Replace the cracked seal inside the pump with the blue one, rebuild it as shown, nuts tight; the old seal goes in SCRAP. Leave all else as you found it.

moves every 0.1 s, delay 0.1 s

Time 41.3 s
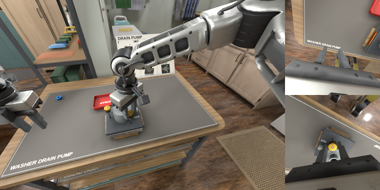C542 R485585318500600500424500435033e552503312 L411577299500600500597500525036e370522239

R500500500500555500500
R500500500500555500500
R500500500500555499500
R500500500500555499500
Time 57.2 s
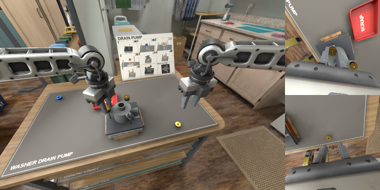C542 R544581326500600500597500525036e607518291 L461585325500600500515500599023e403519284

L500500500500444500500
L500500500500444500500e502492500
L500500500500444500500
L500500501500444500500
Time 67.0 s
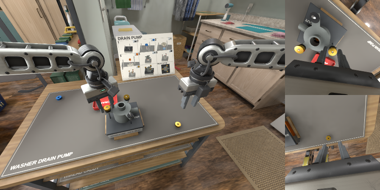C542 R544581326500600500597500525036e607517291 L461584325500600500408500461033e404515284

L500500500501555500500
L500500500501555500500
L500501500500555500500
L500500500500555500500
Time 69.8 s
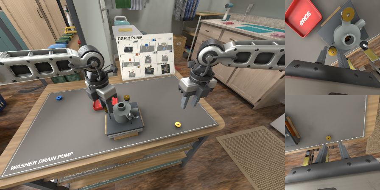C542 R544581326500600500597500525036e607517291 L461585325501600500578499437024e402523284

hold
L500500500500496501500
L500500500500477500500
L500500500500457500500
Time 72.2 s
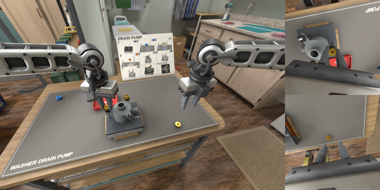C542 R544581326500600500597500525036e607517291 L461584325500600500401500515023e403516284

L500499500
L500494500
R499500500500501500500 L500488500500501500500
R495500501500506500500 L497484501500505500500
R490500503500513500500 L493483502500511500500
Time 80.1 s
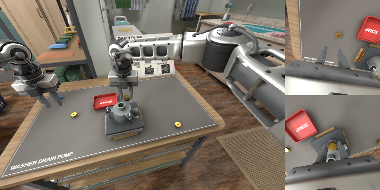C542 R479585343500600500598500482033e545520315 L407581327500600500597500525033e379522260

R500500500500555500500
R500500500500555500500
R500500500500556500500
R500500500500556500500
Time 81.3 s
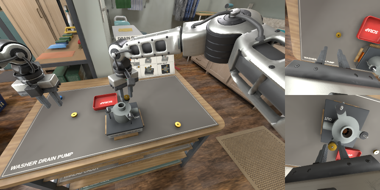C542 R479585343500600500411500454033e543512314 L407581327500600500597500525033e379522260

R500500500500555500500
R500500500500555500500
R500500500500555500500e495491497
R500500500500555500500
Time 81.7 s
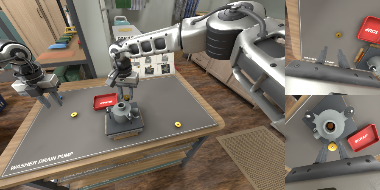C542 R479585343500600500406500534033e541509313 L407581327500600500597500525033e379522260

R500500499500555500500
R500500499500555500500
R500500500500552500500
R500499500500532500500
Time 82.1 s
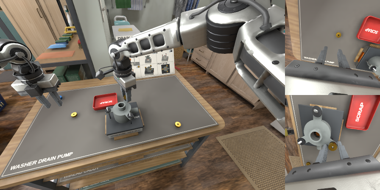C542 R479585343500600500461499592033e540505312 L407581327500600500597500525033e379522260

R500500500499511500500
hold
R500500500500500500500
hold
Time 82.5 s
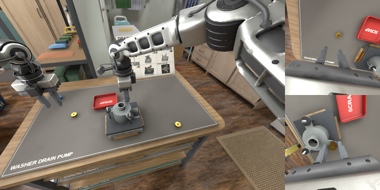C542 R479585343500600500480500598033e539505311 L407581327500600500597500525033e379522260

R500500500500500500467
hold
hold
hold
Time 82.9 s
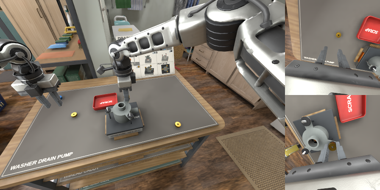C542 R479585343500600500480500598023e539505311 L407581327500600500597500525033e379522260

R500500500500487500500
R500500499500465500500
R500500500500450500500
R500500500500445500500
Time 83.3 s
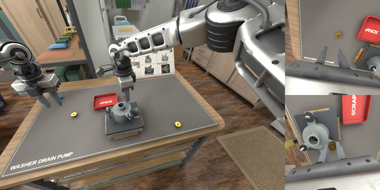C542 R479585343500600500448500586023e541507312 L407581327500600500597500525033e379522260

R500500500500445500500
R500500500500445500500e501505502
R500500500500444500500
R500500500500444500500
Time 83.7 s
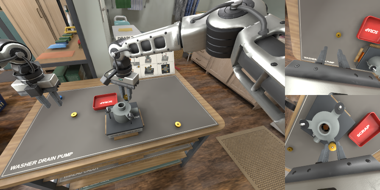C542 R479585343500600500402500520023e542510313 L407581327500600500597500525033e379522260

R500500500500445500500
R500500500500445500500
R500500500500444500500
R499500500500444500500
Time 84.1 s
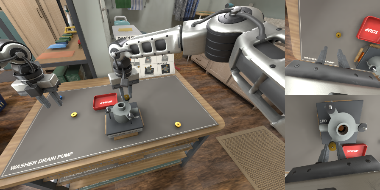C542 R479585343500600500419500441023e543514314 L407581327500600500597500525033e379522260

R499500500500444500500
R499500500500444500500
R499500500500445500500e501502500
R499500500500445500500
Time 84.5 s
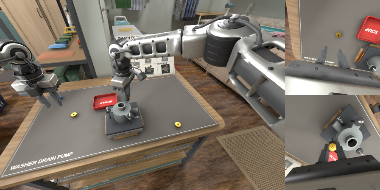C542 R479585343500600500490500400023e544516315 L407581327500600500597500525033e379522260

R499500499500444500500
R499500499500444501500
R499500499500444500500
R499500499500444500500
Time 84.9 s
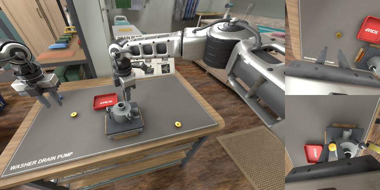C543 R479585343500600500567500426023e545518315 L407581327500600500597500525033e379522260

R499500499500444500500
R499500499500445500500
R500500499500445500500
R500500499500444500500e501500500
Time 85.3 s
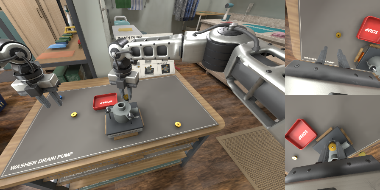C542 R479585343500600501600500499023e545520315 L407581327500600500597500525033e379522260

R500500499500444500500
R500500499500444500500
R500500499500457500500
R500500499500479500500
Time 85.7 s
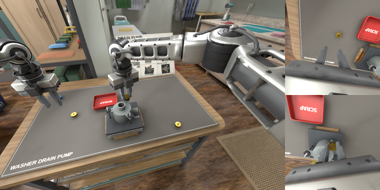C542 R479585343500600500569500572023e546521316 L407581327500600500597500525033e379522260

hold
hold
R500500499500502500510
R500500499500508500500
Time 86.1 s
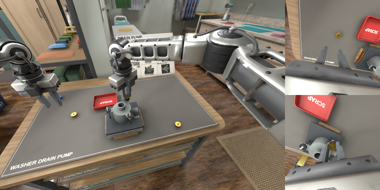C542 R479585343500600500561500579024e546521316 L407581327500600500597500525033e379522260

R500500500500526500500
R500500500500545500500
R500500500500554500500
R500500500500555500500
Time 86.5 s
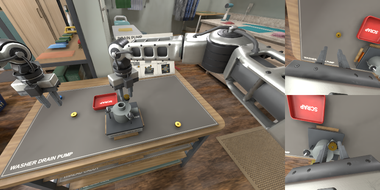C542 R479585343500600500591500542033e545520315 L407581327500600500597500525033e379522260

R500500500500555500500e499494499
R500500500500555500500
R500500500500555500500
R500499500500555500500
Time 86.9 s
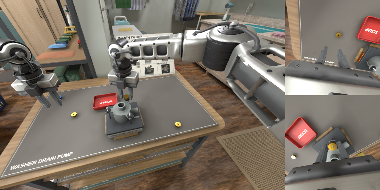C542 R479585343500600500592500462033e545519315 L407581327500600500597500525033e379522260

R500500500500555501500
R500500500500555501500
R501500500500555500500e498493499
R500500500500555500500
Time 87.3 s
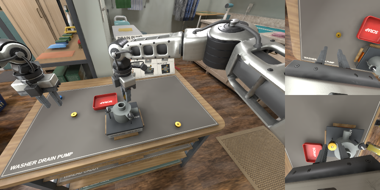C542 R479585343500600500535500406033e544517315 L407581327500600500597500525033e379522260

R500500500500556500500
R500500500500556500500
R500500500500555500500
R500500500500555500500
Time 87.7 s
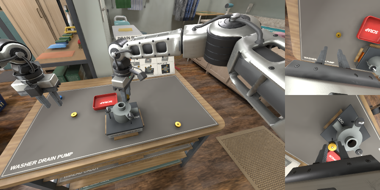C542 R479585343500600500454500411033e544515314 L407581327500600500597500525033e379522260

R500500500500555500500e496491498
R500500500500555500500
R500500500500555500500
R500500500500555500500
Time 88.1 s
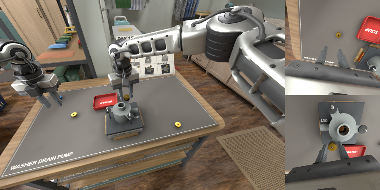C542 R479585343500600500404500474033e543511314 L407581327500600500597500525033e379522260

R500500500500555500500
R500500500500555500500
R500499500500555500500
R500500500500555500500
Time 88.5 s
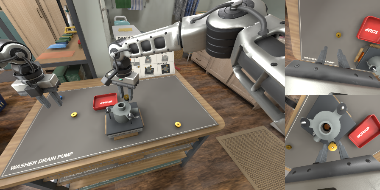C542 R479585343500600500415500553033e541509313 L407581327500600500597500525033e379522260

R500500500500555500500e494489496
R500500500500551500500
R500499500500532500500
R500500500500512500500
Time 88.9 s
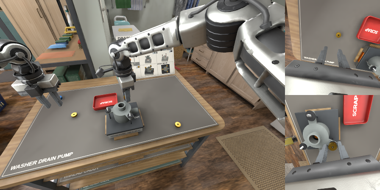C542 R479585343500600500475500597033e539505311 L407581327500600500597500525033e379522260

hold
hold
R500500500500499500467
hold
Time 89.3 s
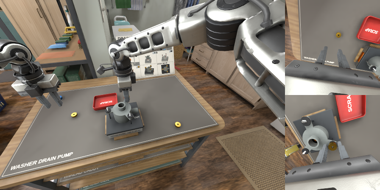C542 R479585343500600500480500598033e539505311 L407581327500600500597500525033e379522260

hold
hold
R500500499500496500500
R500500499500477500500
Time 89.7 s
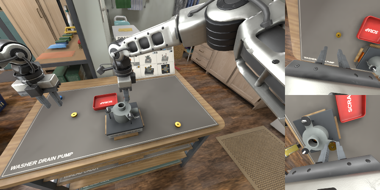C542 R479585343500600500479500598023e539505311 L407581327500600500597500525033e379522260

R500500499500456500500
R500500499500446500500
R500500500500445500500
R500500500500445500500
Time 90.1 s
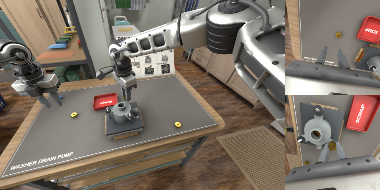C542 R479585343500600500425500566023e541509313 L407581327500600500597500525033e379522260

R500500500500444500500
R500500500500444500500
R500500500500444500500
R500500500500445500500
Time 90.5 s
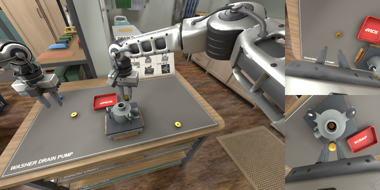C542 R479585343500600500401500488023e543512314 L407581327500600500597500525033e379522260

R500500500500445500500
R500500500500444500500
R500500500500444500500e501502500
R500500500500445500500
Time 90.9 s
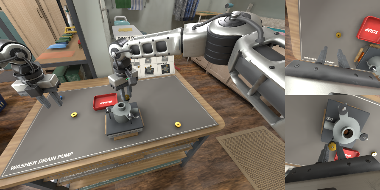C542 R479585343500600500442500419023e544515314 L407581327500600500597500525033e379522260

R500500500500444500500
R500500499500444500500
R500500499500445500500
R500500499500444500500
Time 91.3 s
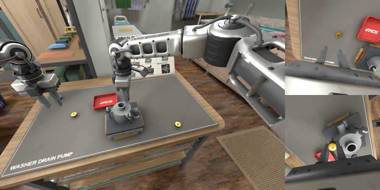C542 R479585343500600500521500402023e544517315 L407581327500600500597500525033e379522260

R500500499500444500500
R500500499500444500500
R500500499500444500500
R500500499500445500500
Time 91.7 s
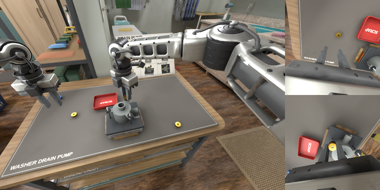C542 R479585343500600500587500450023e545519315 L407581327500600500597500525033e379522260

R500500499500445500500e501501500
R500500499500444500500
R500500499500444500500
R500500499500444500500
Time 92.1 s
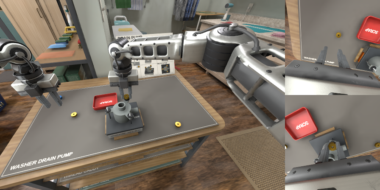C542 R479584343500600500595500530023e545520315 L407581327500600500597500525033e379522260

R500500499500448500500
R500500499500468500500
R500500499500488500500
hold
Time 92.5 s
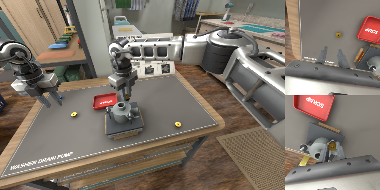C542 R479584343500600500562500579023e546522316 L407581327500600500597500525033e379522260

hold
hold
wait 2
R500500499500503500510
R500500499500508500500
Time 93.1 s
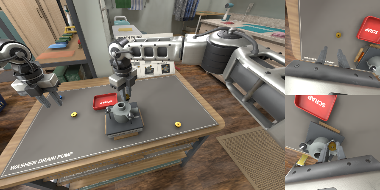C542 R479584343500600500562500579033e546522316 L407581327500600500597500525033e379522260

R500500500500526500500
R500500501500545500500
R500500500500554500500e497494500
R500500500500555500500
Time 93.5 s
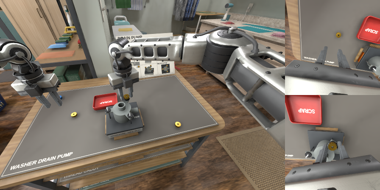C542 R479585343500600500594500533033e545521315 L407581327500600500597500525033e379522260

R500500500500555500500
R500500500500555500500
R500500500500555500500
R500500500500555500500
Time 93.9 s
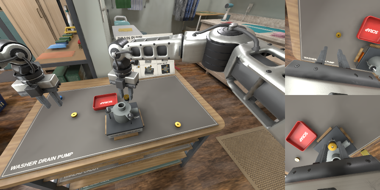C542 R479585343500600500588500453033e545519315 L407581327500600500597500525033e379522260

R500500500500556500500e498494499
R500499500500556500500
R500499500500555500500
R500500500500555500500
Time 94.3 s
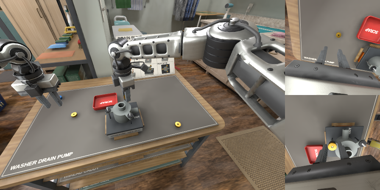C542 R479584343500600500525500403033e544517315 L407581327500600500597500525033e379522260

R500500500500555500500
R500500500501555500500e499491498
R500500500501555500500
R500500500500555500500
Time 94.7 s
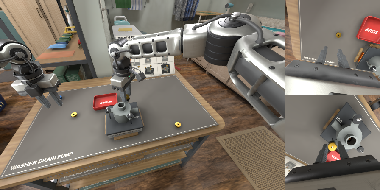C542 R479584343500600500445501416033e544514314 L407581327500600500597500525033e379522260

R500500500500555501500
R500500500500555500500
R500500500500555500500
R499500500500555500500
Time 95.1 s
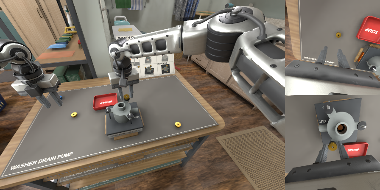C542 R479585343500600500401500484033e543512314 L407581327500600500597500525033e379522260

R500500500500555500500e496491497
R500500500500555500500
R500500500500555500500
R500500500500555500500
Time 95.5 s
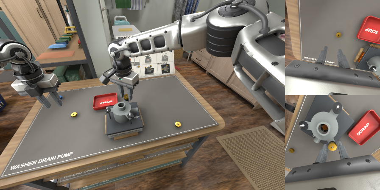C542 R479585343500600500421500561033e541508313 L407581327500600500597500525033e379522260

R500500500500555500500
R500500500500552500500
R501500500500533500500
hold
